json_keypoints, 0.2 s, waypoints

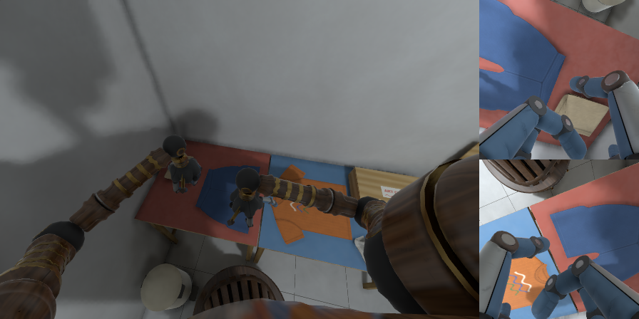R 403 -117 250, 0 0 -100, 100 -2 0, 46, tips 0 -33 179, -26 0 113, 0 32 179, -136 0 162. L 597 105 261, 0 0 -100, -64 77 0, 50, tips 0 35 179, -26 0 113, 0 -35 179, -139 0 161. Base. Camera 108 -18 1080, 57 -14 -81, -24 -97 0
{"right": {"points": [403.8, -117.4, 369.9, 370.6, -116.6, 250.0, 436.1, -117.7, 249.7], "thumb": [0.0, -32.6, 179.0], "index": [-25.9, 0.0, 113.2], "middle": [0.0, 32.5, 178.7], "ring": [-136.5, 0.0, 162.4]}, "left": {"points": [597.2, 104.4, 380.9, 574.8, 131.7, 260.9, 619.7, 77.4, 260.8], "thumb": [0.0, 34.9, 179.2], "index": [-25.7, 0.0, 113.4], "middle": [0.0, -35.1, 179.1], "ring": [-138.7, 0.0, 161.4]}, "base": [0.0, 0.0, 0.000]}

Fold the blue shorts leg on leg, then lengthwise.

{"right": {"points": [403.8, -117.5, 350.3, 370.8, -116.5, 230.4, 436.0, -117.6, 230.2], "thumb": [0.0, -32.5, 179.0], "index": [-25.3, 0.0, 113.5], "middle": [0.0, 32.1, 178.6], "ring": [-138.5, 0.0, 160.7]}, "left": {"points": [596.0, 103.8, 361.1, 573.7, 131.0, 241.1, 618.6, 76.7, 241.1], "thumb": [0.0, 35.1, 179.3], "index": [-25.8, 0.0, 114.3], "middle": [0.0, -34.8, 179.0], "ring": [-138.9, 0.0, 160.5]}, "base": [-0.3, 0.0, 0.000]}
